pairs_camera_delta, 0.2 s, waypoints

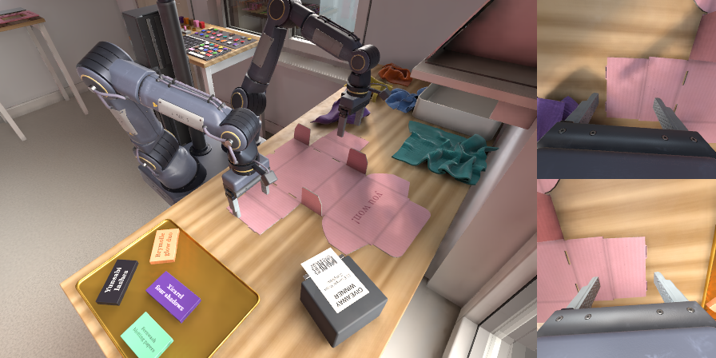R -44 56 753, 7 70 71, -69 54 -47, 92. L 272 -175 984, -1 76 65, -70 46 -54, 92. Base. Camera 606, -3 -73 -68

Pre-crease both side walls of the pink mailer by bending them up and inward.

R: position x=+2 y=+17 z=+19 rotation rx=+0.2 ry=+0.2 rz=-0.2 | L: position x=-1 y=+21 z=+16 | base forward=+0 left=+0 turn_left=+0.0
